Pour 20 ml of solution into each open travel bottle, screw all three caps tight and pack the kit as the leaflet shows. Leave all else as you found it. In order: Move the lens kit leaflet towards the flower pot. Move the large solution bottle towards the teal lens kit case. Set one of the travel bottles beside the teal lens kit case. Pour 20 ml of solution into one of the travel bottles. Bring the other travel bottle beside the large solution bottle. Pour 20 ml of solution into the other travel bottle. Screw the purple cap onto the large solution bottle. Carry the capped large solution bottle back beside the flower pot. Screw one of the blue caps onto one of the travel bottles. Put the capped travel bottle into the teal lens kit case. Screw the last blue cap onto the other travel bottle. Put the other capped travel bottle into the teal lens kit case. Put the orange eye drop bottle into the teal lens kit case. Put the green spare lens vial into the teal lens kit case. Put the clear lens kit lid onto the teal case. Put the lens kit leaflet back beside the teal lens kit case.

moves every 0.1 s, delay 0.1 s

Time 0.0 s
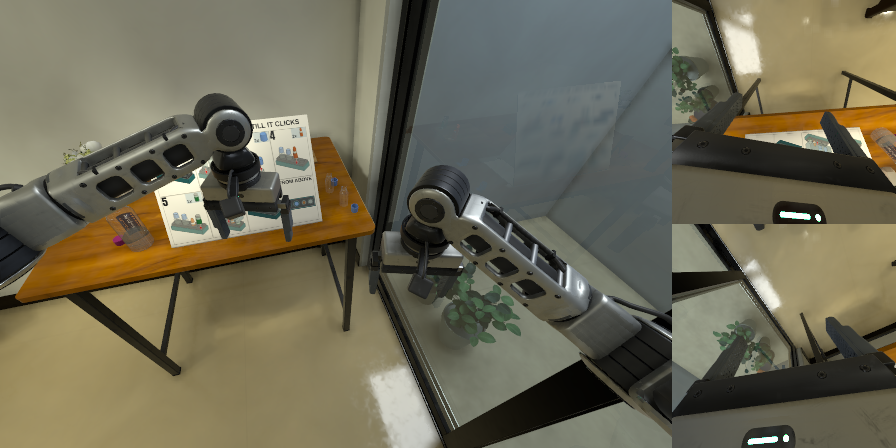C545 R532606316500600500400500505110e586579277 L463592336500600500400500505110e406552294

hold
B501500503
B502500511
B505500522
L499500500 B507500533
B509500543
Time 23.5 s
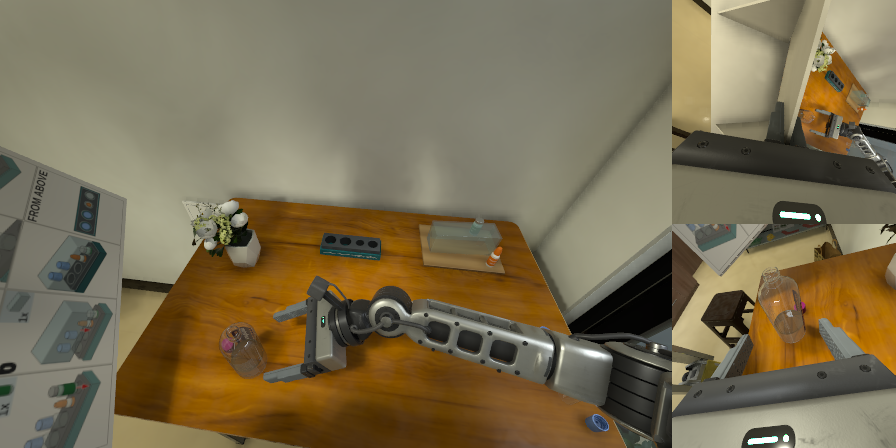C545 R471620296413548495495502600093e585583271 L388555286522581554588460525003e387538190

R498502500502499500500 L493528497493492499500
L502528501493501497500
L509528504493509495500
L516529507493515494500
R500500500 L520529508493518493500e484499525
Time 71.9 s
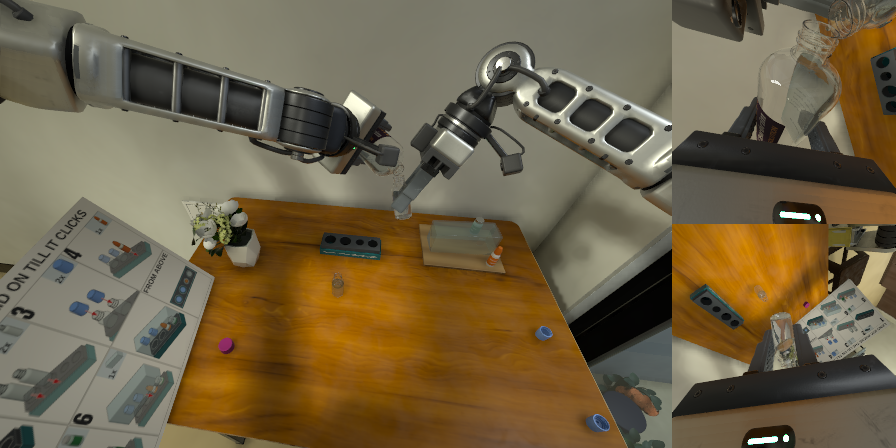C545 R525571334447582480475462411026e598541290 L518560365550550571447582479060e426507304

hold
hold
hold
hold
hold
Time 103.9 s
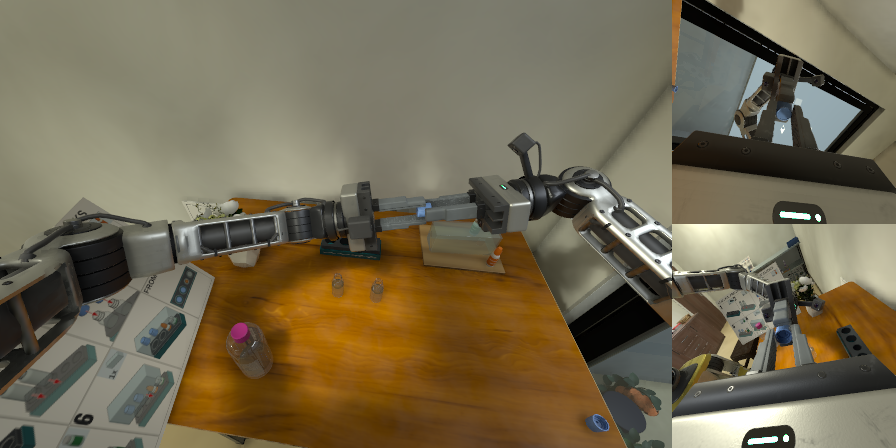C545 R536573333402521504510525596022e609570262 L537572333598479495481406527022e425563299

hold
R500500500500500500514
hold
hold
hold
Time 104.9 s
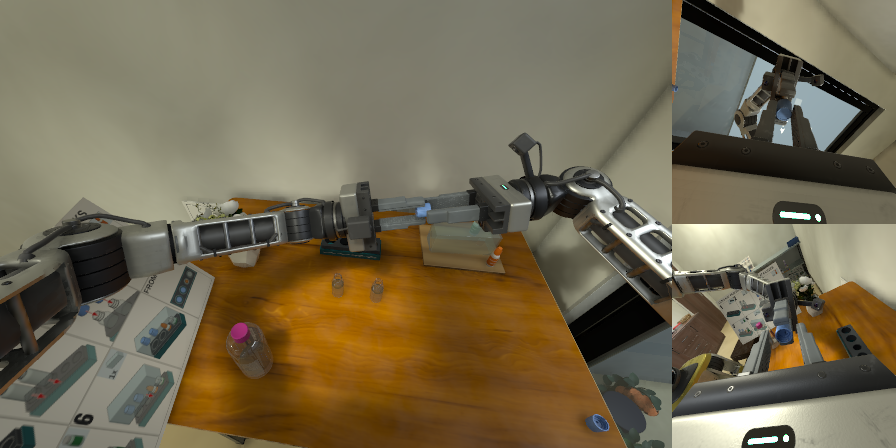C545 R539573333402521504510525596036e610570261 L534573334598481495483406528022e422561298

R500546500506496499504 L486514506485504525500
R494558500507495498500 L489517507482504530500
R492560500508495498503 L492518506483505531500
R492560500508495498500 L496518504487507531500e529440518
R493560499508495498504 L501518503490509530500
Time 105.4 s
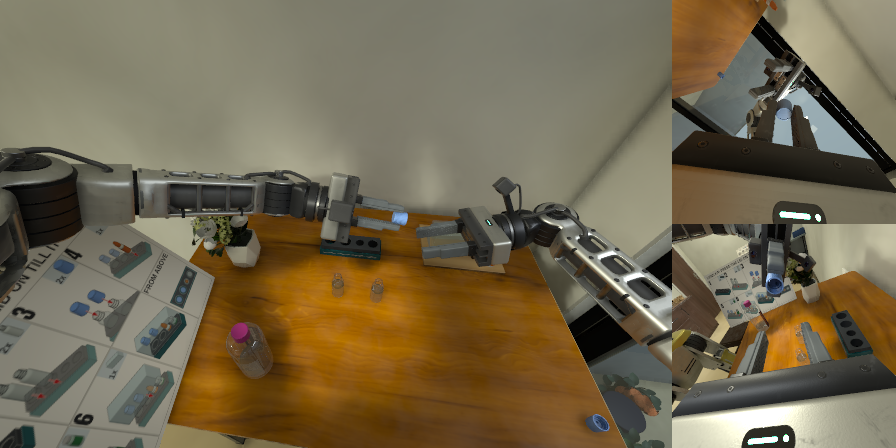C545 R538599333403523499502513599047e601579263 L528581337596525487528420553022e425533307

R493558499508495498500 L505519501493511529500
R493554500507496498500 L507520499494512528500e555481506
R495540500505497498500 L505522497493507529500e547493502
R497525500503498499500 L502525496492499532500e540498499
R499512500502499499500 L498528496493487535500e531496498
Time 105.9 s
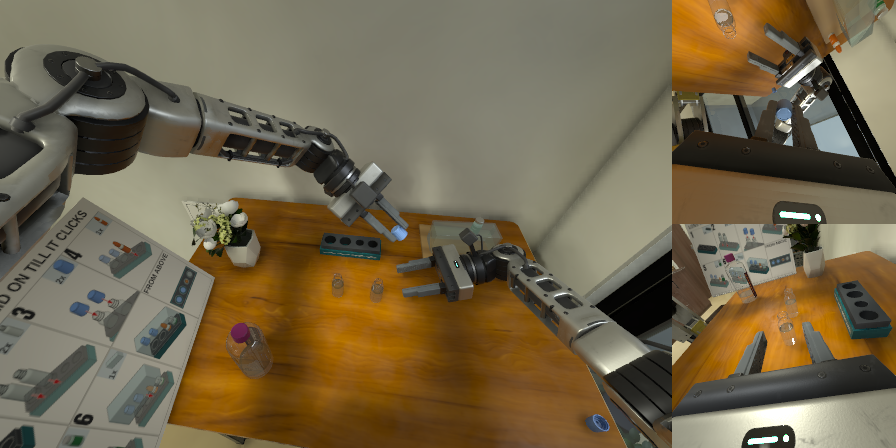C545 R534626332403525495495501600051e588583270 L530593336565567466572457554022e450523309

R500504500 L495531495494476536500e525491496
L493532494498467536500e528483493
L490533494501462535500e540478488
L490530495505460531500e541483486
L490527496508462526500e534494487
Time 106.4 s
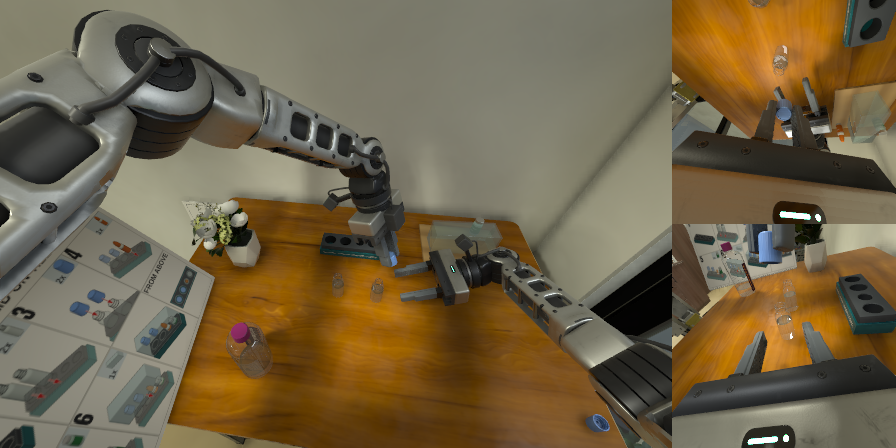C545 R534628333404526494494500600051e587583270 L526610334523596485543504590022e468515305

L492521496508470519500e527502490
L495513497506479512500e519504493
L498506499503488506500e511503496
L499502500e503501499
L500501500500499501500e501502500
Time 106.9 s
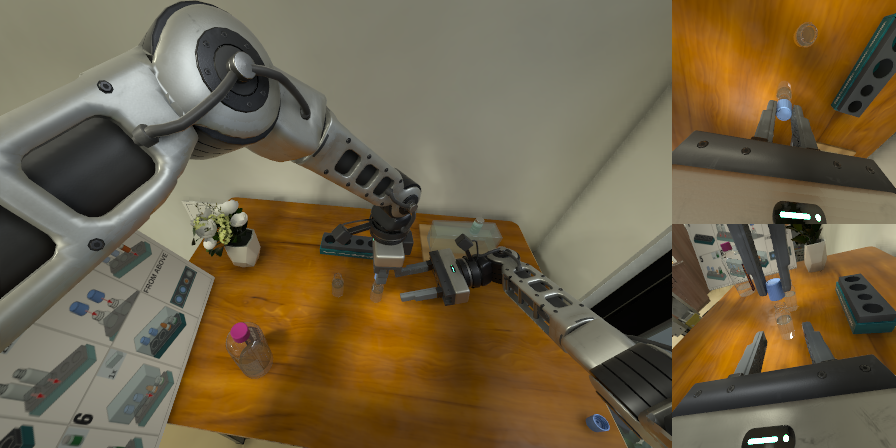C545 R534628333404526494494500600051e587583270 L523618332501600500503500600022e477516302

hold
hold
R490503499 L500499499
R480505498
R474507498
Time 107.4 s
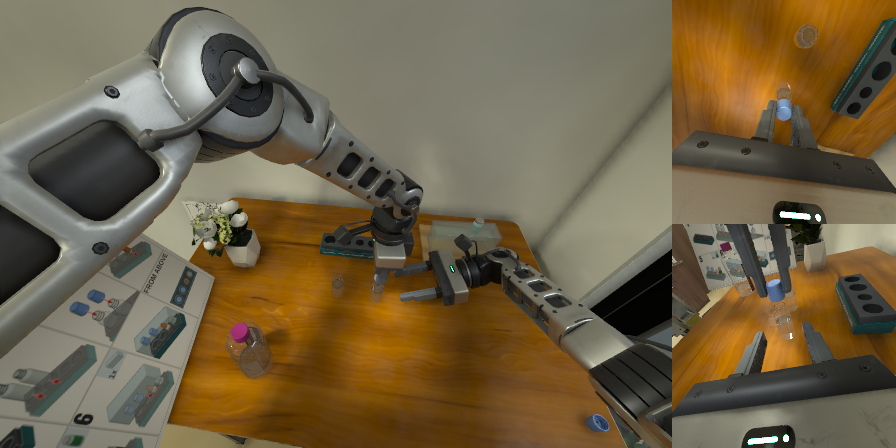C545 R531629332404526494494500600051e586584270 L523618332500600500503500600022e477516302

R474507499
R479506499
R487504499
R493502499
hold
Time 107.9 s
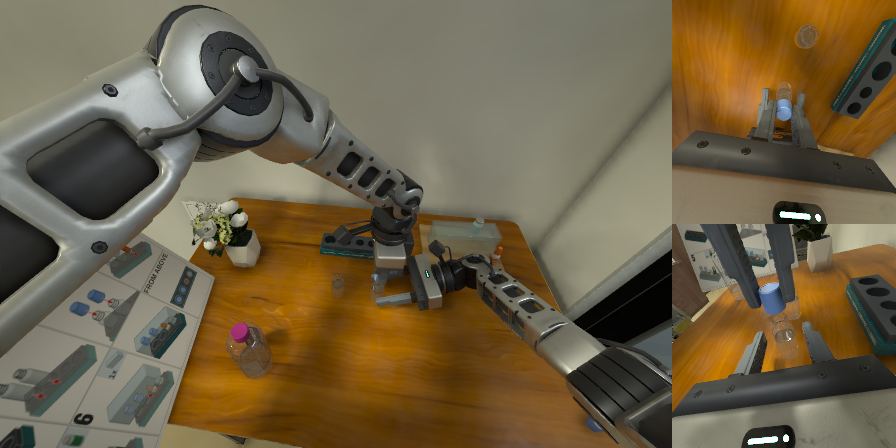C545 R520631332404526494494500600051e582586270 L523618332500600500503500600022e477516302

hold
R501500500500500500460
R501500500500500500460
R500500501500500500469
hold
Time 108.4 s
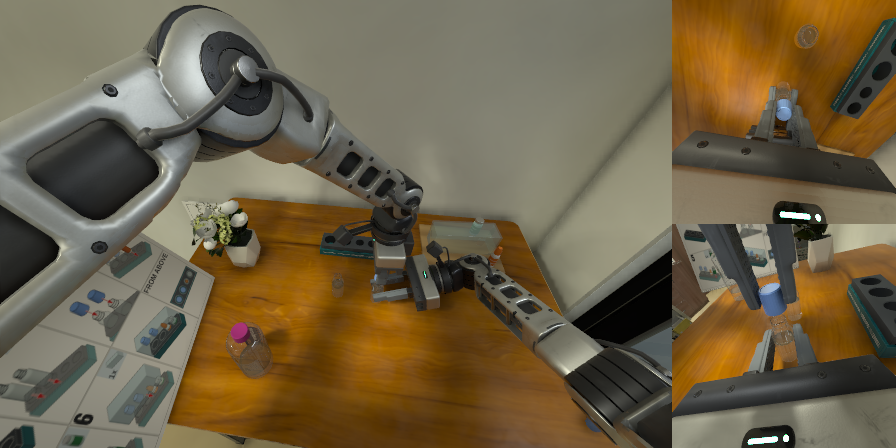C545 R520631331404526494494500600026e582586270 L523618332500600500503500600022e477516302

R500500500
hold
hold
hold
hold
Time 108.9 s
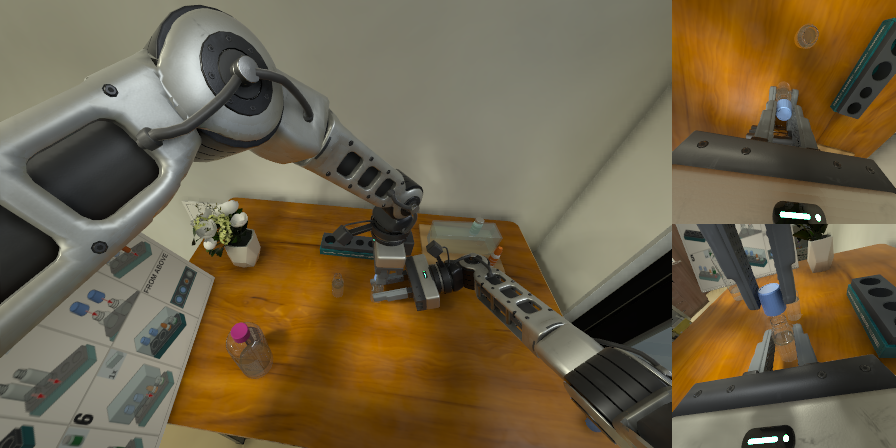C545 R520631332404526494494500600026e582586270 L523618332500600500503500600022e477516302

L500501500500498500500
L500502500500494500500
L500503499500490500500e496505503
L499503499500485500500e493507505
L499504499500483500500e492508505
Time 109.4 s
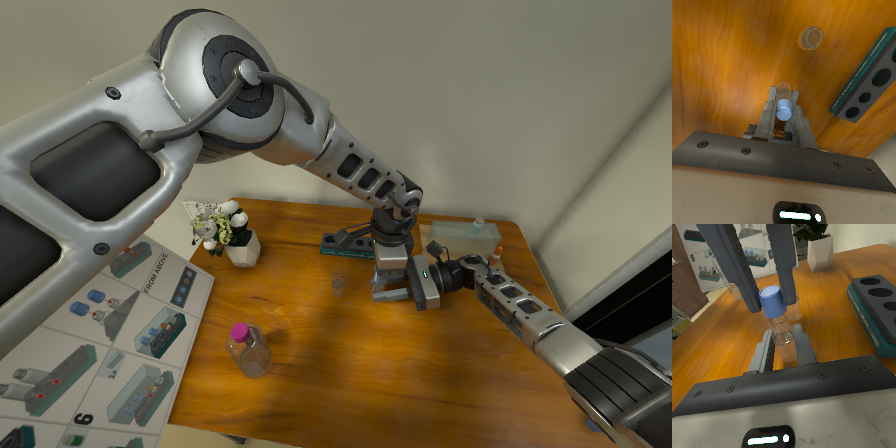C545 R520632332404526494494500600026e582586270 L523619332500600500491500600022e476518303

L500504499500485500500e495508504
L500505500500489500500e496506502
L500505500e498507502
L500505500500498500500e497505501
L500505500e497505501
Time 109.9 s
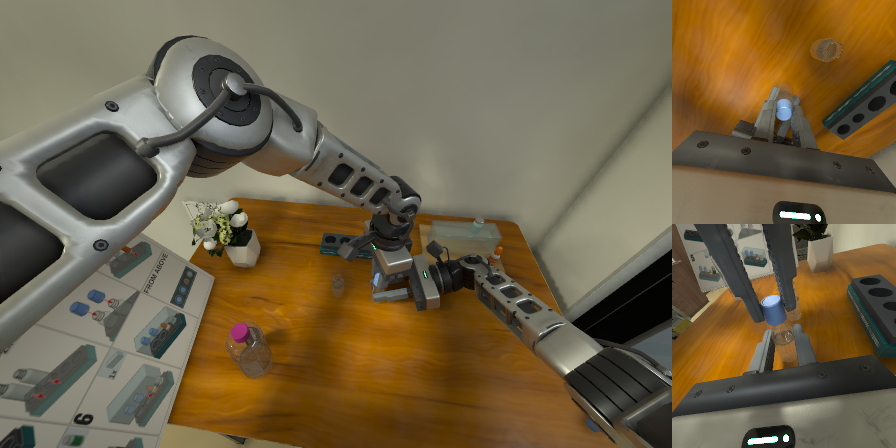C545 R520631332404526494494500600026e582586270 L523621332500600500471500596022e474521304

L500506500e497508502
L500498500e501499500
Le502494499
hold
hold
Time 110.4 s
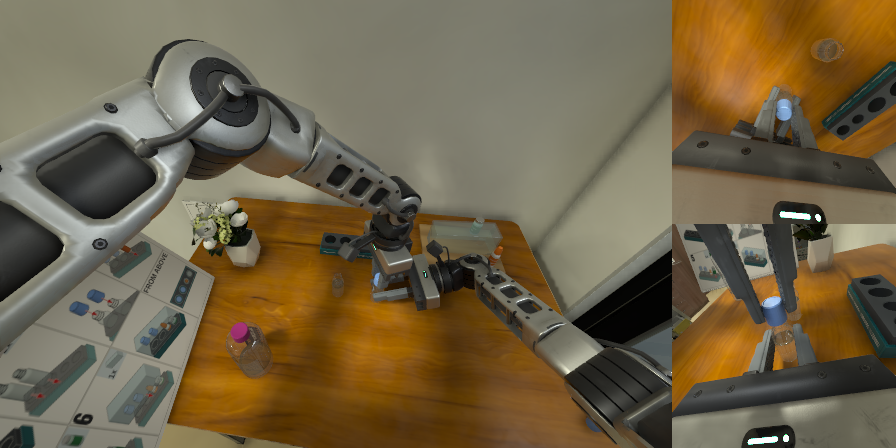C545 R520632332404526494494500600026e581586270 L523621331500600500471500596022e473521304

hold
hold
hold
L501500501
hold
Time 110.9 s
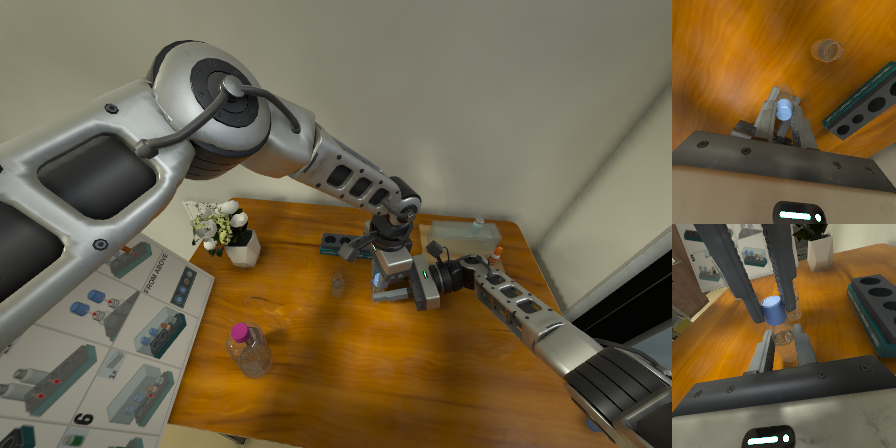C545 R520632332404526494494500600026e581586270 L523621332500600500471500596022e474522304

L501502501
L500504500e498505501
L500504500e498505501
L500503500
L500502500
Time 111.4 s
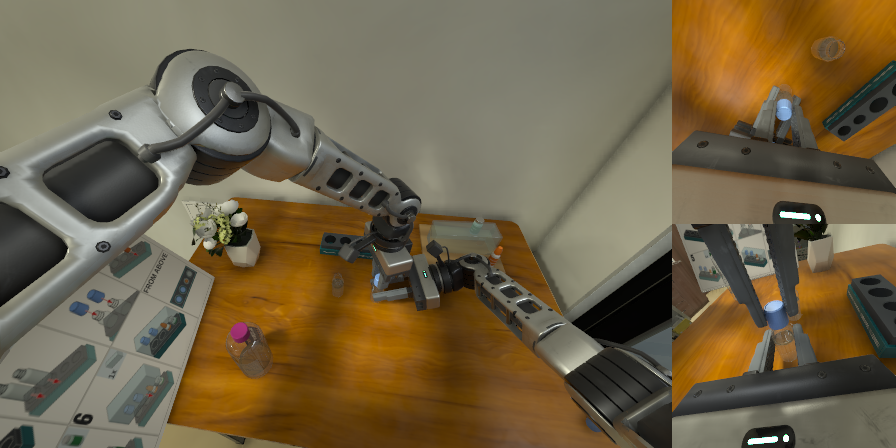C545 R520631332404526494494500600026e582586270 L523622332499600500471500596022e473523304

L500502500
hold
hold
L500501500500522500500e487511505
Re500500501 L500501500500544500500e477524509
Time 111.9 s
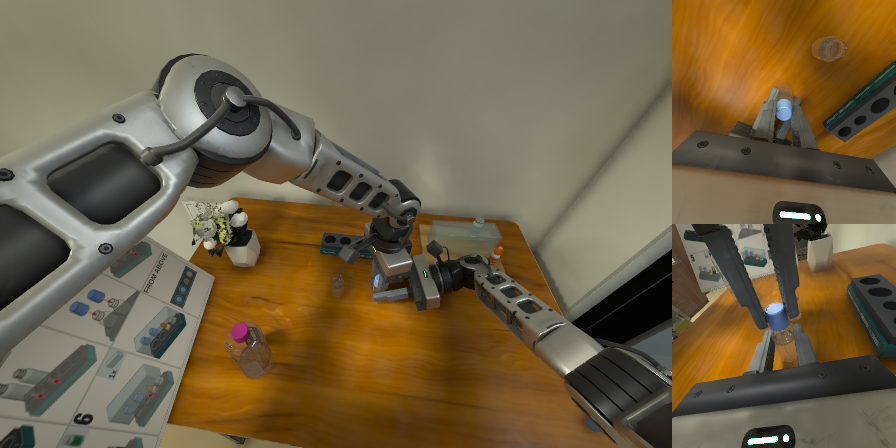C545 R520631332404526494494500600026e582586270 L523623332500600500475500597022e471525305

L500501501499552499500e478526507
L500501501499553499500
L500501501500553500500
L500501501500553500500
L500501501500552499500
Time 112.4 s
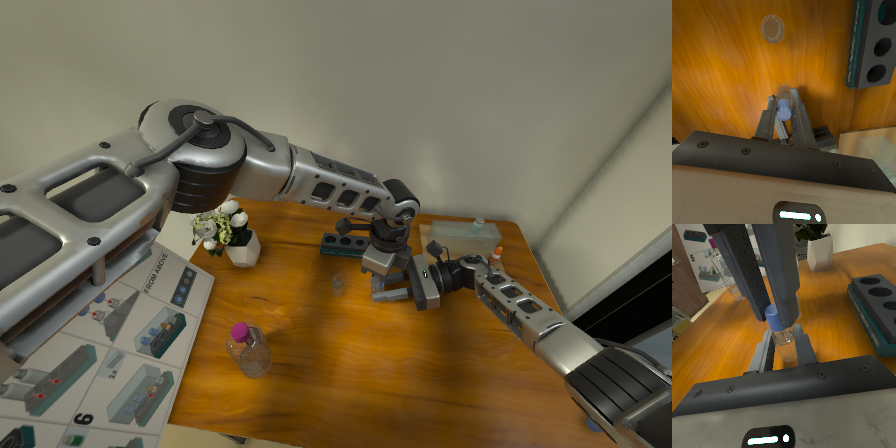C545 R520631332404526494494500600026e582586270 L523623332500600499566501575022e465533307

L500501501500552499500
L501501501500553500500
L501501501500553500500
L501501500500552499500
L501501500500552499500
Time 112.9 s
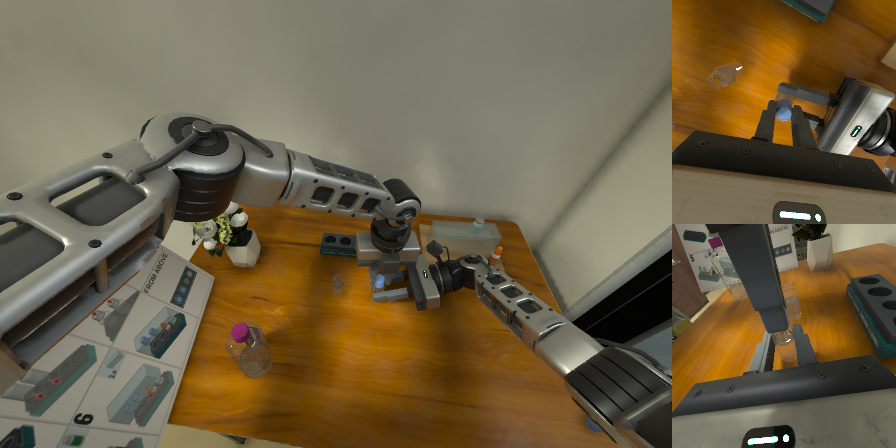C545 R520631332404526494494500600026e582586270 L523623332499600499599501485022e464536307

L501501500500553499500
L501501500500553499500
L501501500500552499500
L501501500500552499500
L501501500500553499500
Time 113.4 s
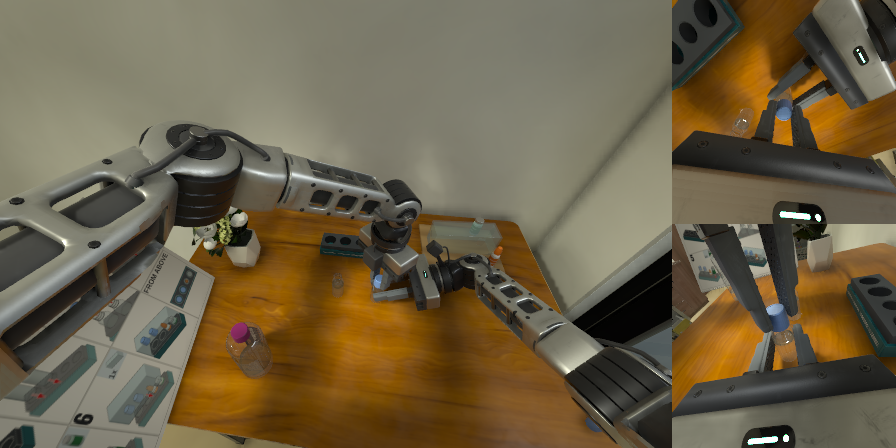C545 R520631332404526494494500600026e582586270 L523623332499600500542500409022e464538307

L501501499499553500500
L501501499499552500500
L501501499500553499500
L500501499500553499500
L500501499499552500500
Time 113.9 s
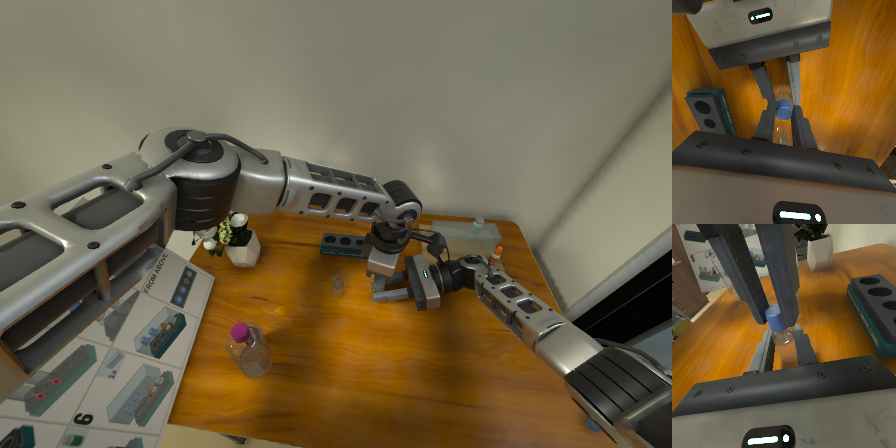C545 R520631332404526494494500600026e582586270 L523623332499600500447500415022e462539307

L501501499499552500500
L501501500499553500500
L500501500500553500500
L500501500500553499500
L500501500499552500500e501499500
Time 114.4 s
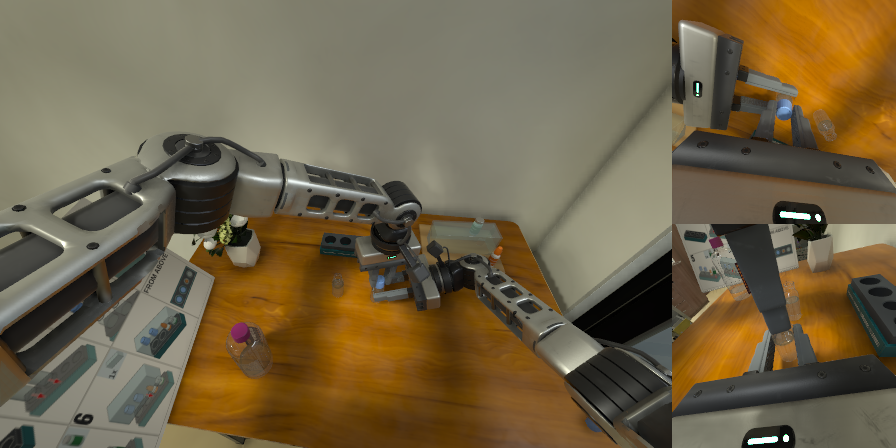C545 R520631332404526494494500600026e582586270 L523623332499600501400499498022e462540307

L500501500500552500500
L500501500500553500500
L500501500500549500500
L500501500500530500500
L500501500500511500500
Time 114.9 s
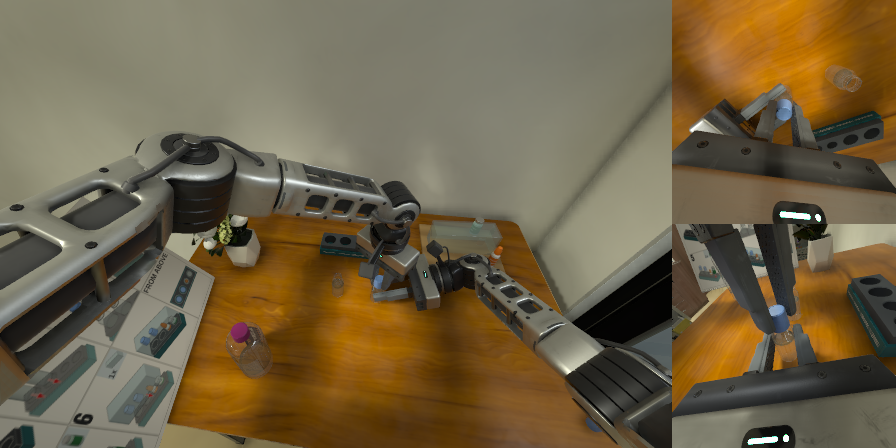C545 R520631332404526494494500600026e582586270 L523623332500600500434499575022e462540307

hold
hold
L500501500500500500510
hold
hold
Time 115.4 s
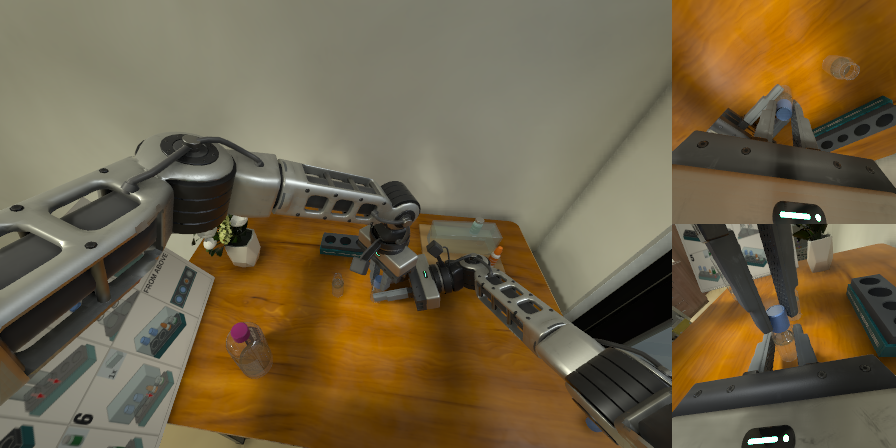C545 R520631332404526494494500600026e582586270 L523624332500600500442500581032e462540307

hold
L500499500500497500500
L500499500500483500500
L500500500500468500500
L500500500500462500500
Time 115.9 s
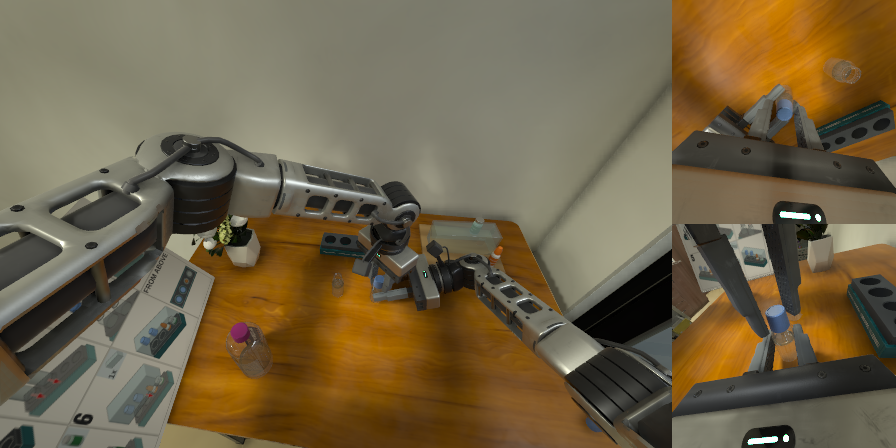C545 R520631332404526494494500600026e582586270 L523623332500600500428500570032e462540307

L500500500500460500500
L500500500500460500500
L500500500500463500500
L500500500500477500500
hold
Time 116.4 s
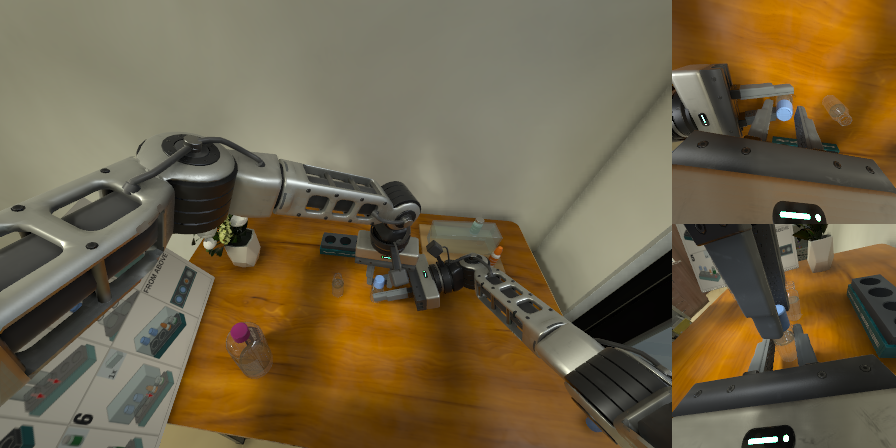C545 R520631332404526494494500600026e582586270 L523623332499600500400499507032e462540307

hold
hold
L500500500500500500468
hold
hold
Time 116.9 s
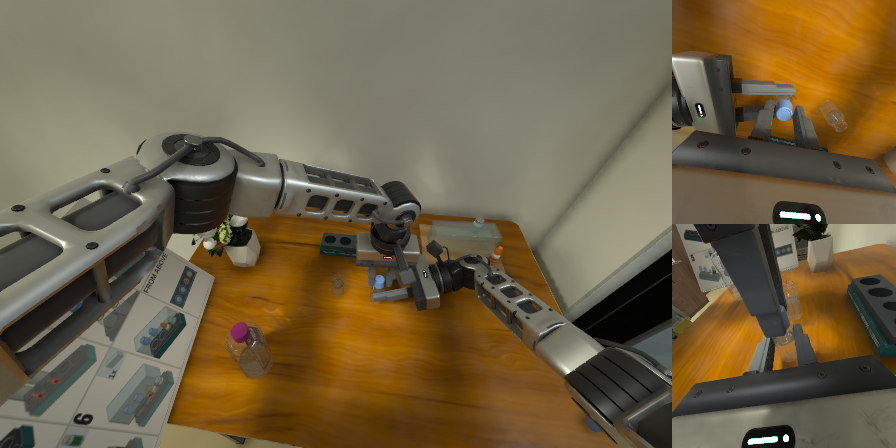C545 R520631332404526494494500600026e582586270 L523623332499600500400499504022e462540307

hold
L500500500500510500500
L500500500500529500500
L500500500500542500500
L500500500500546500500
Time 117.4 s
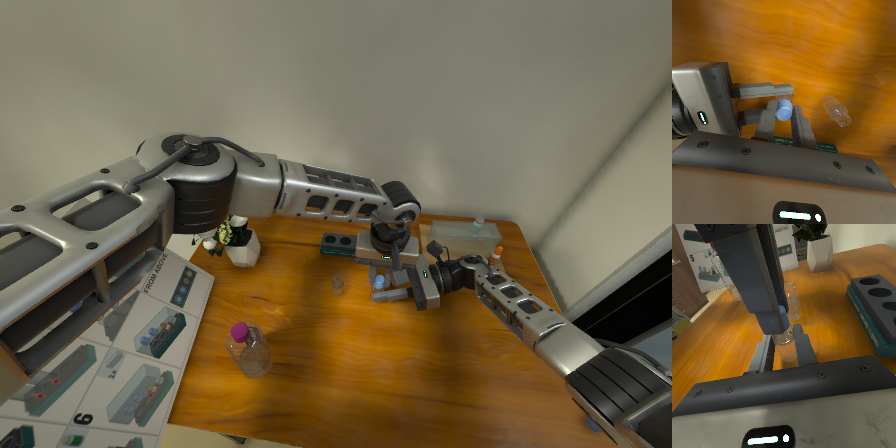C545 R520631332404526495495500600026e582586270 L523623332499600500405499532022e462540307

L500501500500546499500
L500501500500547499500
L500500500500537500500
L500500500500518501500
L500500500500505500500
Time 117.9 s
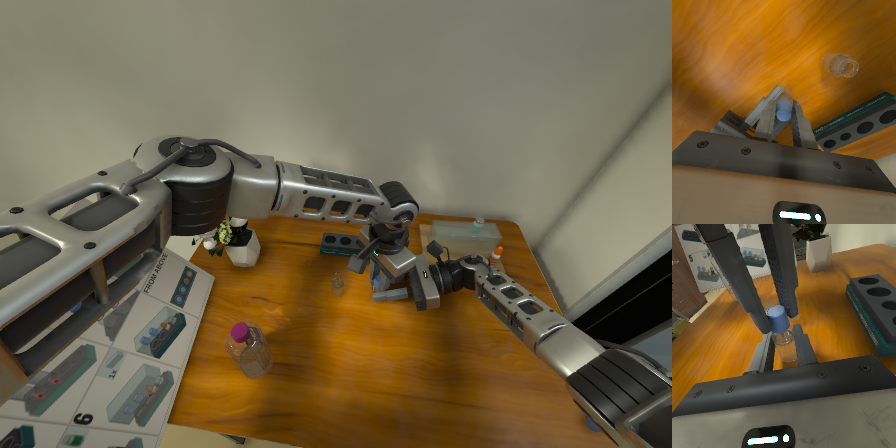C545 R520631332404526495495500600026e582586270 L523623332500600500452500588022e461541307

hold
R500500500
L500500500500500500510
hold
hold
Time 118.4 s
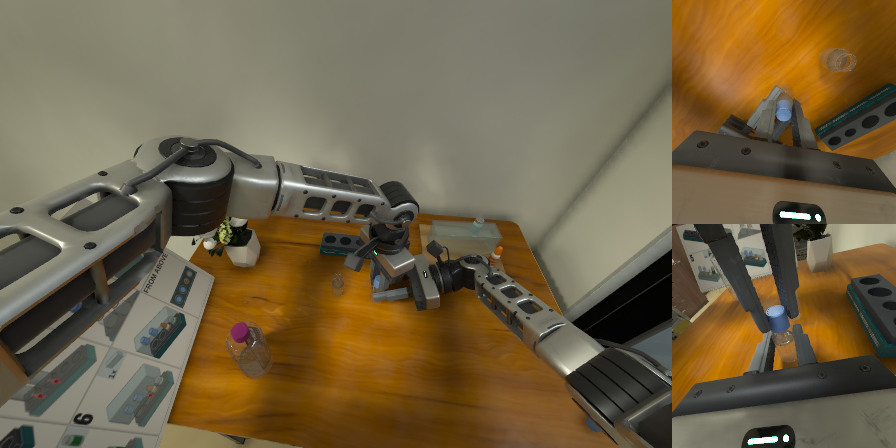C545 R520631332404526494494500600026e582586270 L523624332500600500453500588032e461541307

hold
L501500500500489500500e503496500
L501500500500470500500
L500500500500457500500
L499500500500452500500
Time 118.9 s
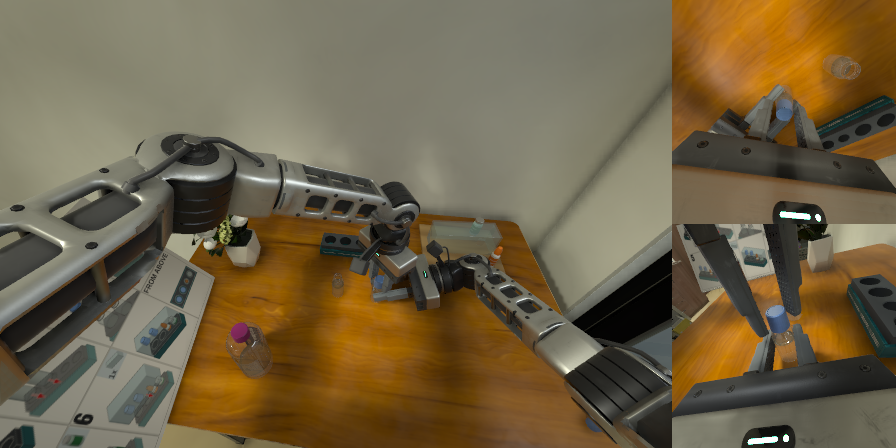C545 R520631332404526494494500600026e582586270 L523624332500600500429500571032e462540307

L500500500500451500500
L501500500500452500500
L500500500500452500500
L500500500500451500500
L500500500500451500500
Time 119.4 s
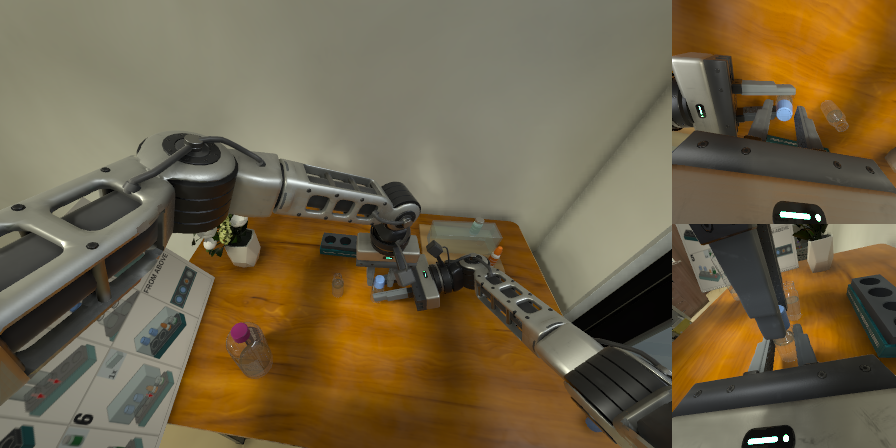C545 R520631332404526494494500600026e582586270 L523624332500600500401500487032e462540307

L501500500500452500500
L501500500500463500500
L500500500500482500500
hold
hold
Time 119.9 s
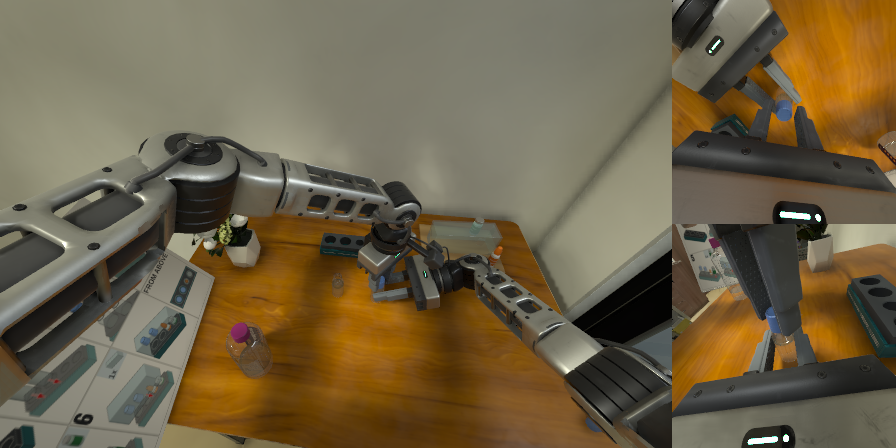C545 R520631332404526494494500600026e582586270 L523624332499600500427499432032e463540307

L500500500500501500468
hold
L500500500500500500500
hold
L500500500500503500500
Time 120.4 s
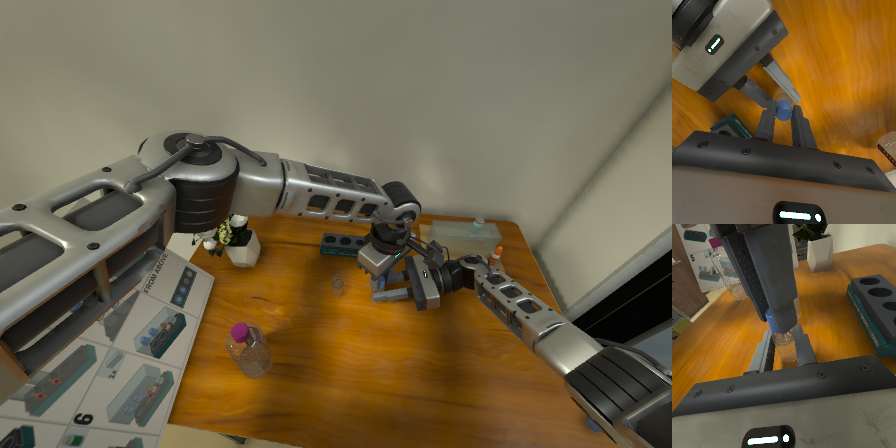C545 R520631332404526494494500600026e582586270 L523624332499600500427499432022e463540307

L500500500500522500500
L500500499500542500500
L500500499500551500500
L500501499500552500500
L500501500500553500500
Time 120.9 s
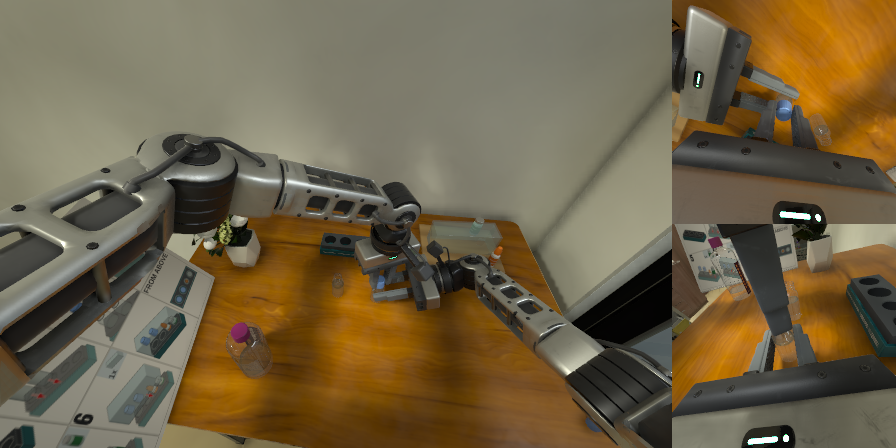C545 R520631332404526495495500600026e582586270 L523624332499600500401500486022e462540307

L499501500500553500500
L499501501500553500500e502498501
L500501501500549500500
L500500500500531500500
hold
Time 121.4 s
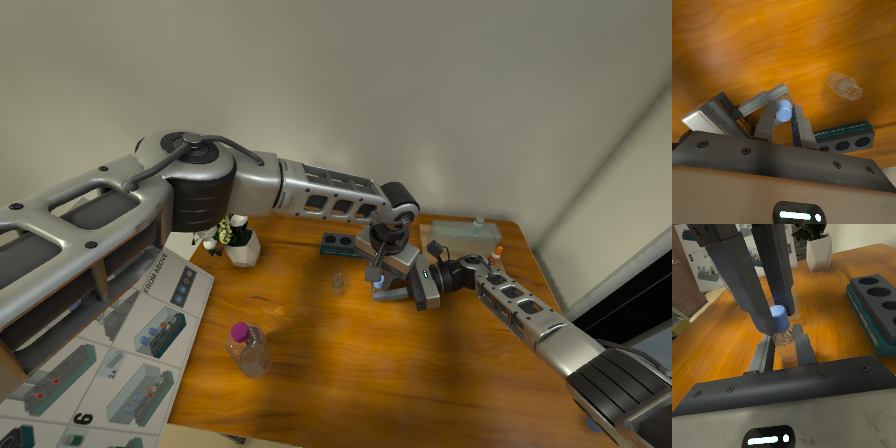C545 R520631332404526495495500600026e582586270 L523624332500600501428500570022e462540307

hold
L500500500500501500500
hold
R500500500500499500520
hold
